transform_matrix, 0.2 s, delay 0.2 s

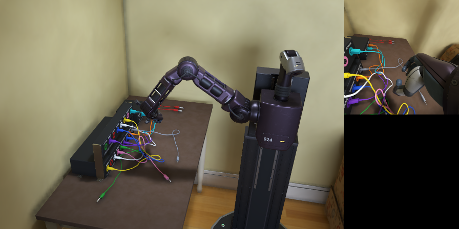R 15 -611 197, -23 -41 -88, -87 49 0, 14, tips 15 20 90, 14 58 91, 5 37 62, -8 34 56, -18 33 50. Base. Camera 1417 -136 1054, -85 -22 -48, -26 97 1
matrix: -0.433 -0.872 -0.231 0.015 -0.771 0.490 -0.407 -0.611 0.468 0.002 -0.884 0.197; gripper: 0.014; thumb: 0.015 0.020 0.090; index: 0.014 0.058 0.091; middle: 0.005 0.037 0.062; ring: -0.008 0.034 0.056; little: -0.018 0.033 0.050
base: 0.000 0.000 0.000

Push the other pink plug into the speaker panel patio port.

matrix: -0.433 -0.872 -0.230 0.016 -0.771 0.490 -0.407 -0.612 0.468 0.001 -0.884 0.197; thumb: 0.014 0.020 0.090; index: 0.013 0.058 0.091; middle: 0.005 0.037 0.063
base: 0.048 0.012 -0.106
